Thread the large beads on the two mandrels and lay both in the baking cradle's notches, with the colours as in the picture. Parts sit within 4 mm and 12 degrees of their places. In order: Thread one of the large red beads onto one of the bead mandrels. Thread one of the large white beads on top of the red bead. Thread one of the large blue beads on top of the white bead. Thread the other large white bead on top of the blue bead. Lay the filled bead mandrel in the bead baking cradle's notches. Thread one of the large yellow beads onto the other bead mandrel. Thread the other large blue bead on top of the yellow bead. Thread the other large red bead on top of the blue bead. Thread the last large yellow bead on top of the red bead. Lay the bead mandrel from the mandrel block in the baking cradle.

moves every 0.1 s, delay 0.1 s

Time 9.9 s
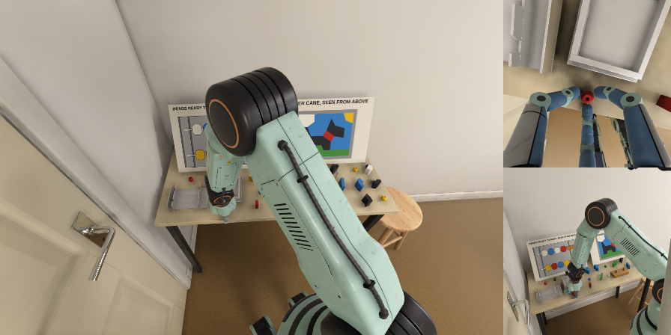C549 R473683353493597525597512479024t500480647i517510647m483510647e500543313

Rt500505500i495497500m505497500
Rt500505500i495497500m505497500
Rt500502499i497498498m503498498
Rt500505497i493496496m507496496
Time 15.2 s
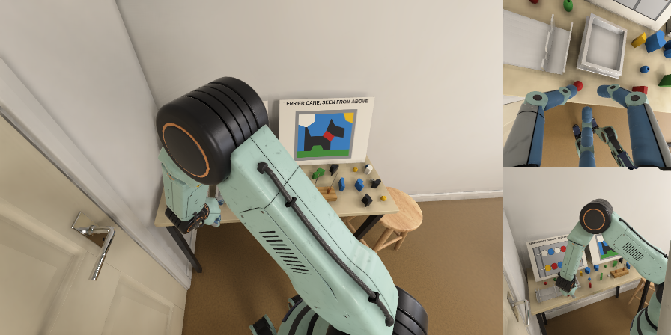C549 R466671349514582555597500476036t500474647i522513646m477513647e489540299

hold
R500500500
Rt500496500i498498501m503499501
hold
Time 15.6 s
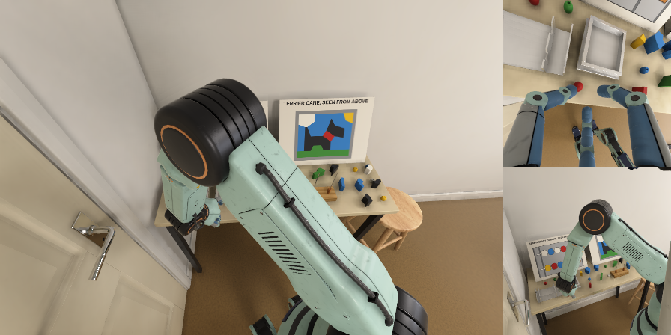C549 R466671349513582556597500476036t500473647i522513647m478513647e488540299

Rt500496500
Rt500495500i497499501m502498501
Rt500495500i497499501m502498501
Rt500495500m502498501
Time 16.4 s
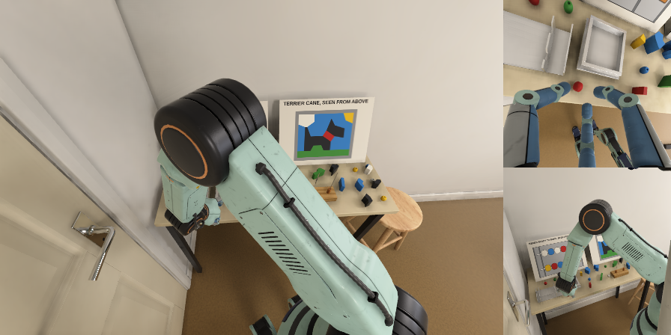C549 R466671349513582556597500476034t500463647i516509648m484509648e488540299

Ri496498499m505497499
Ri496497499m504498499
Ri496498499m504498499
R500501500i497498499m502499499
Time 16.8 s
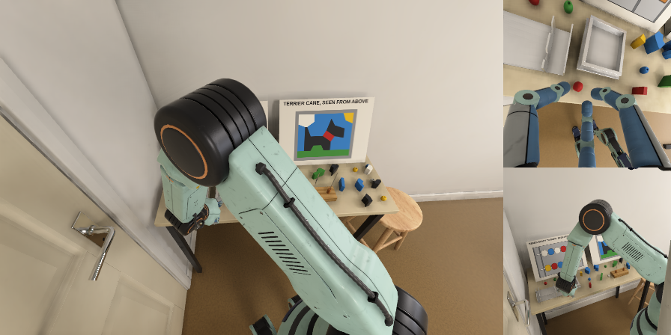C549 R466671349513582556597500476027t500463647i512507647m489507647e488540299

R501508502
R501517505
R501521506
R502522506
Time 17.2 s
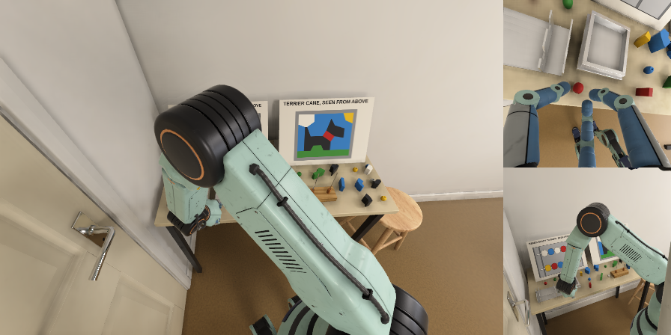C549 R467677350514582555597500476025t500463647i510506647m490506647e486545302

R502518505
R501514504
R501508502
hold
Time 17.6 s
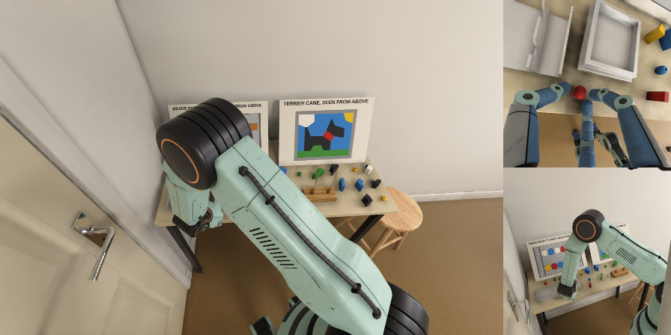C549 R467684352514582555597500476025t500463647i510506647m490506647e484550304

hold
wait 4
R500501500t500505500i496498500m504497500
R500502501
R500502501t500505500i496497500m504497500
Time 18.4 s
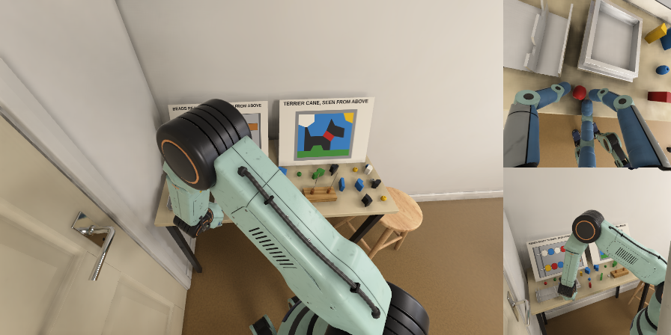C549 R467684352514582555597500476019t500466647i508505647m492504647e484550305

Rt500506500i495497500m505498500
Rt500505500
Rt500506500
Rt500502499i495498497m505498497
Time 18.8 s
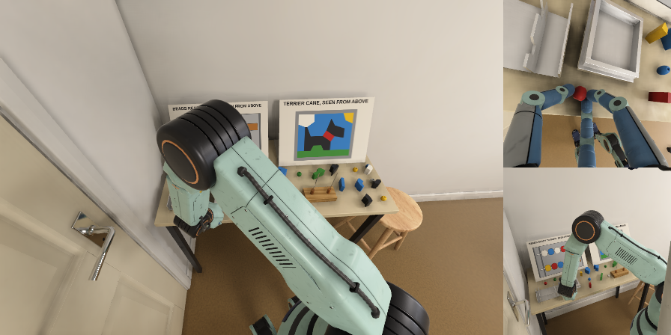C549 R467684352514582555597500476014t500470647i507503648m494503648e484550305

R500499500t500505498i491495494m509495494
R499489497t500509496i487493491m513493491
R500478494t500506498i490495494m509495494
R506473490498501502500
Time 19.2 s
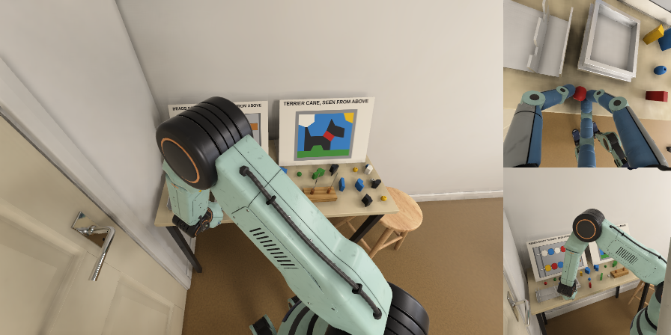C549 R467679351513582556597500476012t500471646i506503647m494502647e486546303

R515475488494502504500
R526485488490503507500t500506498m510496494
R533497488487505510500t500507498i489495494m511495494
R535502490486506511500t500508497i488494493m512494493
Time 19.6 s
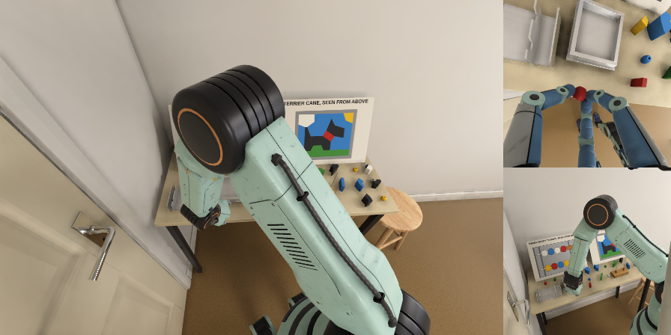C549 R477673345507590544596507471012t500471647i506503647m494502647e497535302

R532502492486507511500i488494492
R529502493487509510500
R527502495487510510500t500505499i491495495m509496495
R525503497487510510500
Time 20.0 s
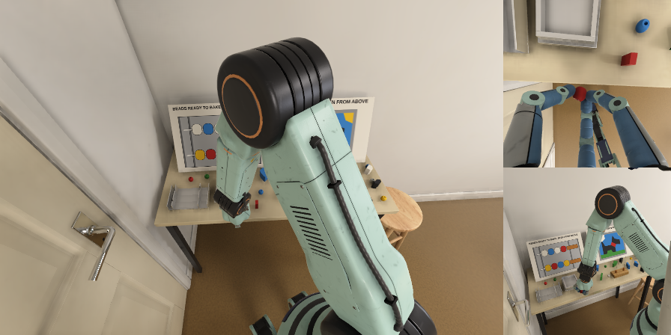C549 R490674342496597525589515458012t500471646i506503647m494502647e509530306

R524503499487510510500
R522503501488510510500t500506498
R521503502488510510500
R520503503487510510500
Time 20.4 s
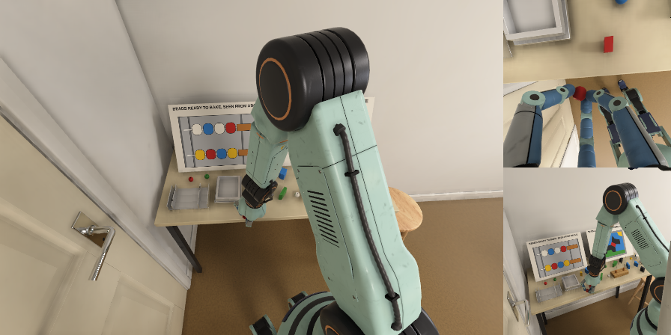C549 R499675342483598509579519442012t500471647i506502647m494502647e519530312

R520503504487510510500
R519503504487509510500
R519503505487509510500
R519503507486508510500
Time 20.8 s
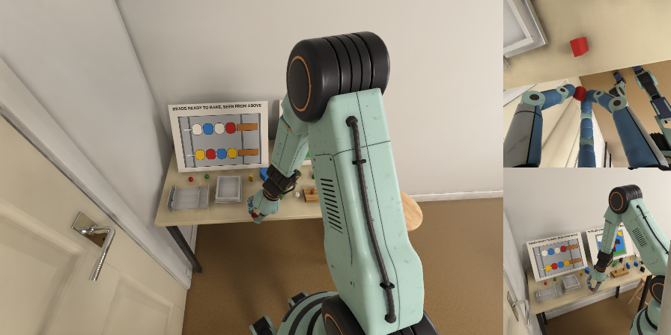C549 R507676343468595493567517427012t500471647i506502647m494502647e529534320

R520503510486507510500
R521504514485506510500
R521504519485505510500
R521504528485503509500
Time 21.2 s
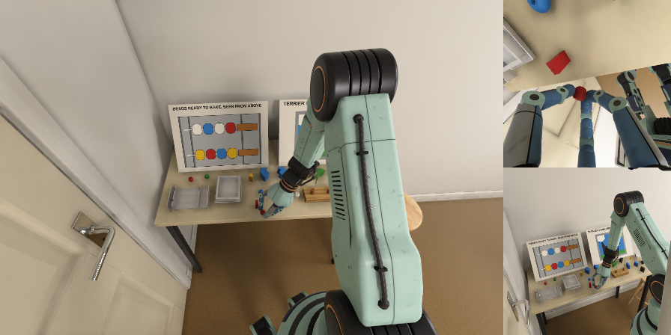C549 R516677348453585476558509419012t500471647i506503647m494502647e541544330

R521505535486500509500
R518509530489498506500
R513513522493497503500t500507498i490495494m510495494
R506515511497498502500t500506498i491496494m509496495
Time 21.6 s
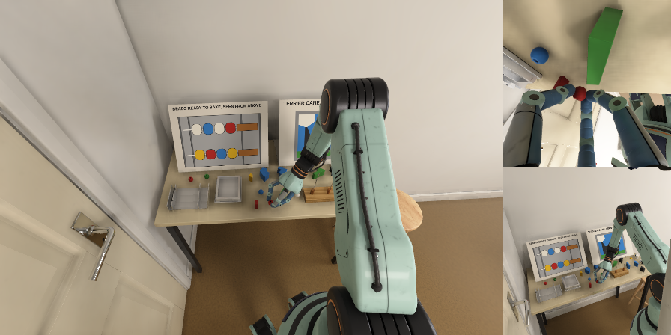C549 R523680360447575461559500419012t500471647i506503647m494502647e548559339

R502514504
R500509501
R500504500
hold
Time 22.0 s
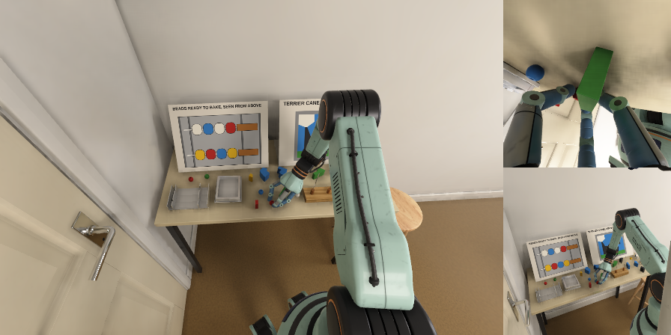C549 R524684362446574460559500420012t500471646i506503646m494502647e549564342

Rt500507498i490495495m510495494
Ri489494493m512495493
R499501500t500509497i488494493m513494492
Rt500495500i502502500m498503500
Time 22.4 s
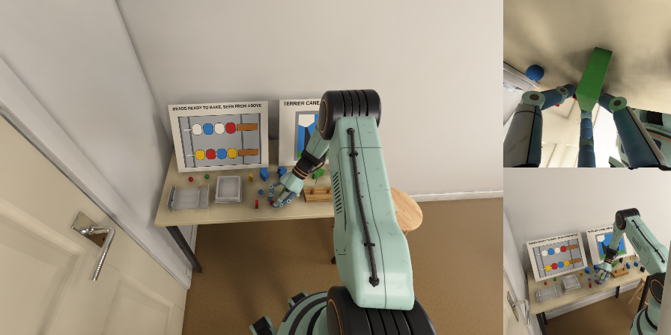C549 R524684362446574460559500420012t500471646i505503647m494502647e549564341

Rt500496499
hold
Rt500495499i503501500m498503500
Rt500493500m498502500
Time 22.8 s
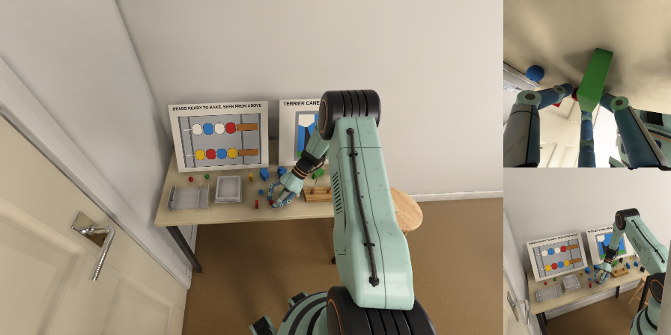C549 R524684362446574460559500420017t500467646i505503645m491505647e549564341

Rt500493501i503501500m498502500
Rm498501500
Ri503501500
Ri503502500
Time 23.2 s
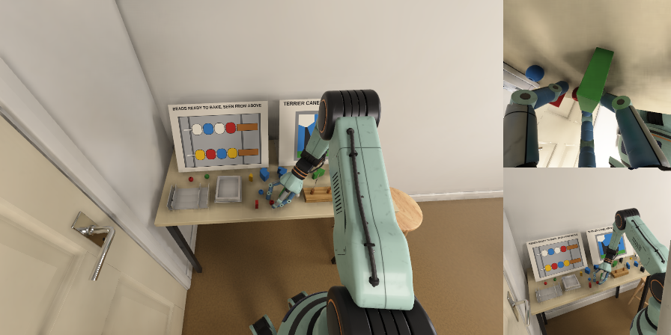C549 R524684362446574460559500420024t500460646i506503644m489506647e549564341

Ri504502501
Ri505503503
Ri506503503
Ri506503503
R501499500t500506500i516509502m489507499
R503491501t500512500
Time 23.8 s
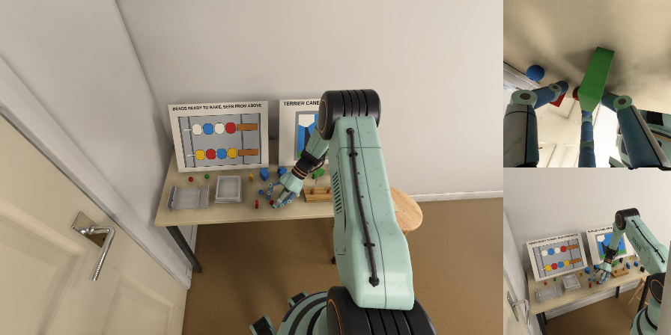C549 R524684362446574460559500420026t500460646i507505645m488507647e549564341

R505481503t500512500m490506500
R506473504t500499500i505503501m497502500
R506470504502500500500t500498499i496498498m504497498
R504476502507498502500t500504500i501500500m499500500
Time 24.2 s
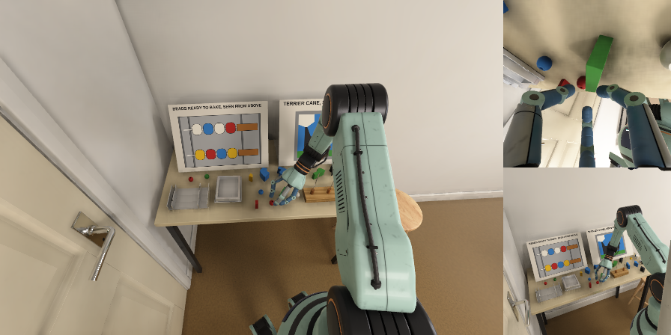C549 R526675363446575461559501419038t500468647i521513646m479513646e550556338

R503485499512495504500t500506499i498498499m502499499
R503493497514493504500t500508498i495497498m505497498
R502497497515492503500t500508497i491495496m509495496
R501499496516491502500t500506498
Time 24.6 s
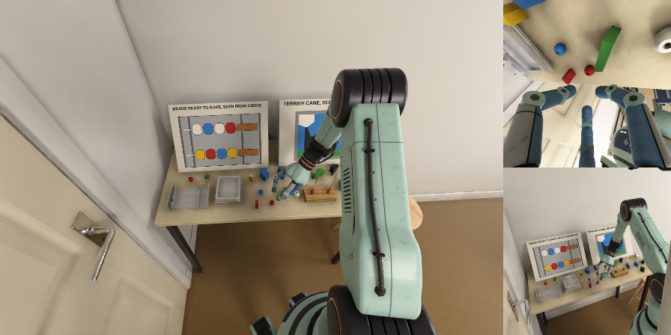C549 R527669363445578471565518426028t500474645i517510645m482510645e551548333

R501499496516491501500t500498502i507504502m493504502
R501499497516491500500t500496503m491505504
R501500497515491499500i509505504
R500500496515490498500
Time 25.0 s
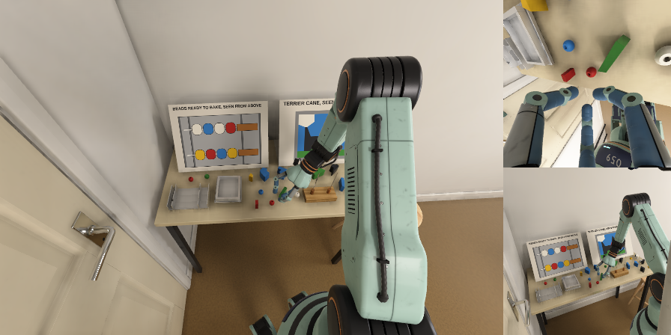C549 R528669362447583483574535442032t500475646i520512645m480512646e550542329

R500499496514489498500
R500499497514489497500
R500500498513489496500
R500500497513488495500
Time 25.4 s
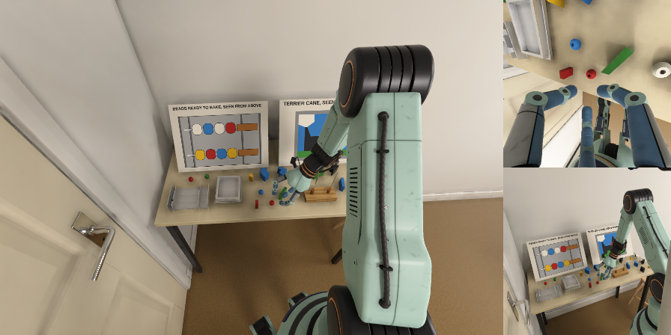C549 R528669361452588494583543463035t500474647i522513647m478512647e548537325

R500499497513488495500
R500499497512488494500
R500499497511487494500
R499500497510486494500
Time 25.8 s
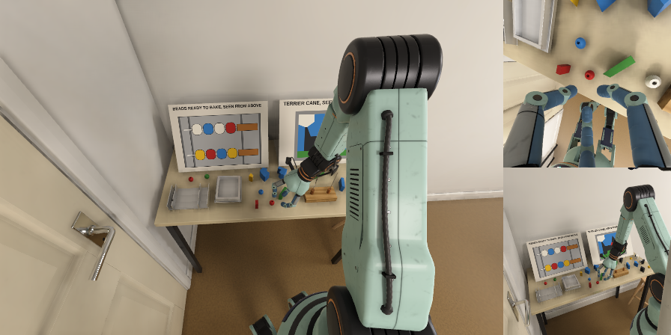C549 R528669360460592503591540488035t500474647i522513647m478512647e545533321

R500500497510486493500
R500500497510487492500
R499499497509487492500
R499499498508486492500
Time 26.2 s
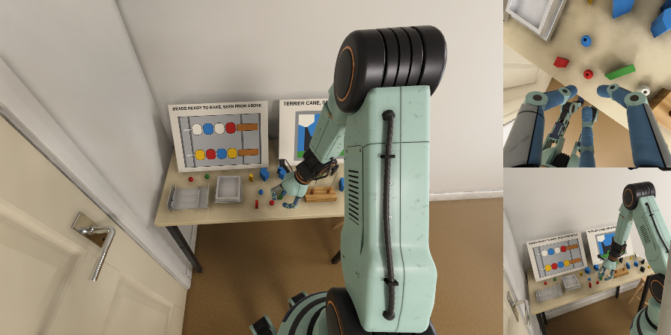C549 R528669359469594509595530512035t500474647i522513647m478512647e542530318

R500500498508486492500
R500500498507488493500
R499500498505490494500
R500500499503493496500
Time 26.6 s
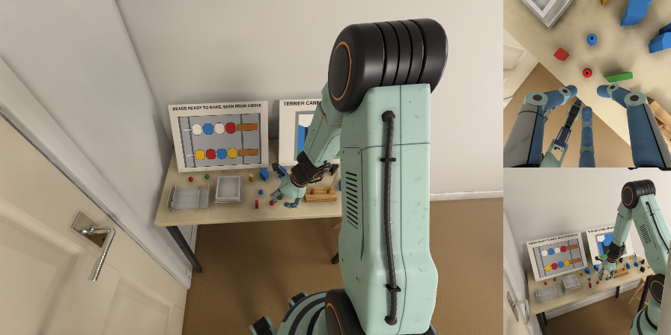C549 R528669358477596515593517534035t500474647i522513647m478512647e539528316

R500501499502495497500
R500503499
R500506500
R500506500
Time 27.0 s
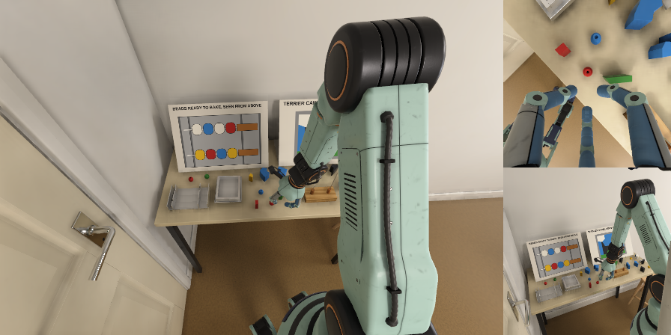C549 R528670358479597516591513540035t500474647i522513647m478512647e538529316

R500503500
R500501500
hold
hold
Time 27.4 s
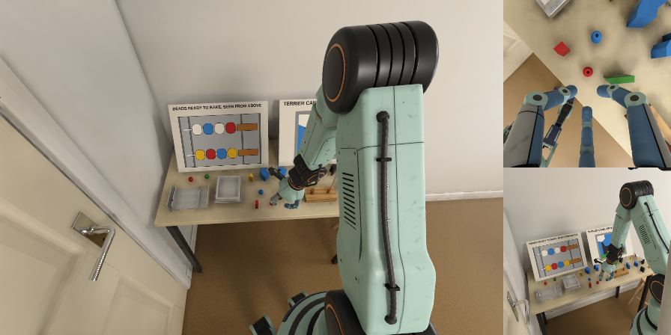C549 R528671358479597516591513539035t500474647i522513647m478512647e538530317

R494504505
R487509510
R485515512
R486518511
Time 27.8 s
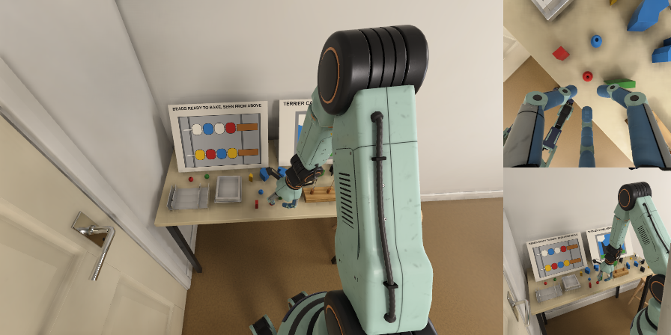C549 R525674360479597516591513539035t500474647i522513647m478512647e536533321

R491517508
R495514505
R498511502
R500508501
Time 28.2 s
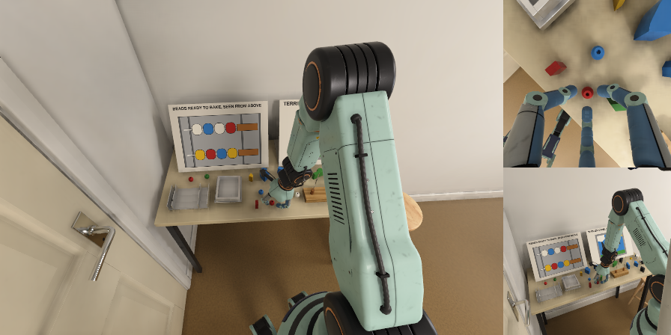C549 R521681363479597516591513539035t500474647i522513647m478512647e534539325

R500505500
R500503500
hold
hold
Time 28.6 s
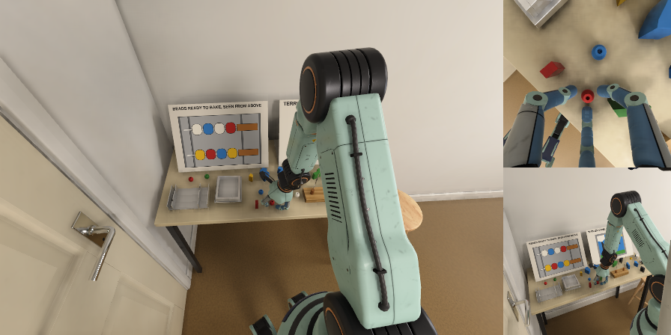C549 R521683363479597516591513539035t500474647i522513647m478512646e534540326

R500502500t500505500i495497500m504498500
R500504500
R500504500t500505500
Rt500505500i495497500m502499501
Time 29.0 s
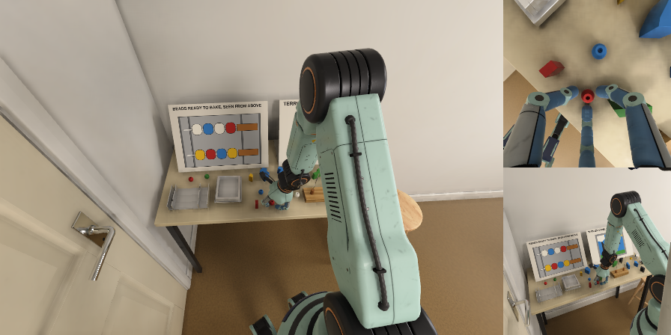C549 R521684363479597516591513539026t500478647i519511647m483510645e533541327

Rt500505500i495497500m502499502
Rt500505500i495497500
Rt500501500i499499500m502499502
Rm503499501
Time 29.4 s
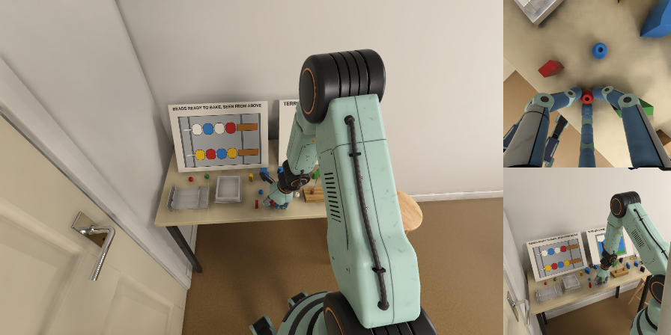C549 R521684363479597516591513539018t500482647i515509648m487508646e533541327

Rt500503499i496497498m501500500
R499500501t500507497i491495496m503498498
R499492501t500511495i487493493m507496495
R500481501t500509496i488493494m507496496
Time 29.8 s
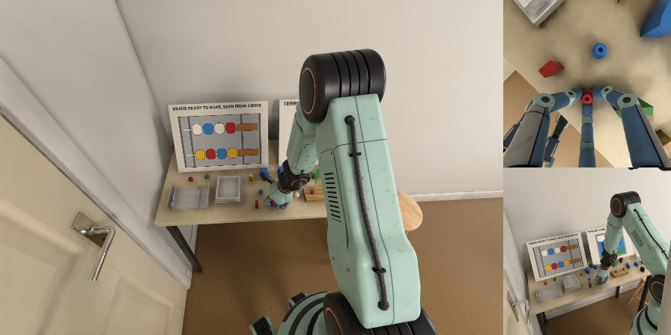C549 R521683363479597516591513540016t500483647i514509647m487507646e534540326

R503470501500502500500t500507497i491493495m506497496
R506465501499504501500i492493496m506497497
R513466501499510501500m507497497
R520470501498515501500t500508497i490492495m508496497
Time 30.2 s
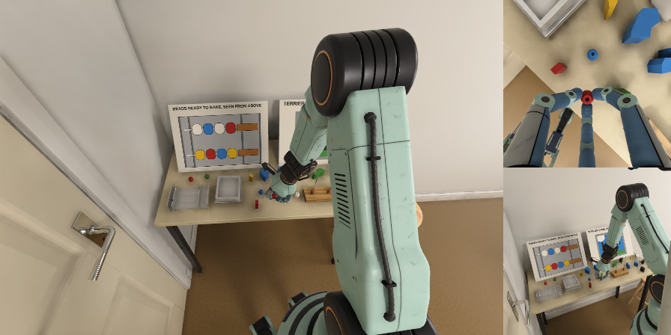C549 R524668364480596517594514532016t500484647i514509647m487507645e536529316

R524472502498518501500t500509497i489492494m509495496
R525473502499519501500t500509496i488491493m509495495
R525473501499519501500
R525473501499519500500t500508496i490492494m508496496
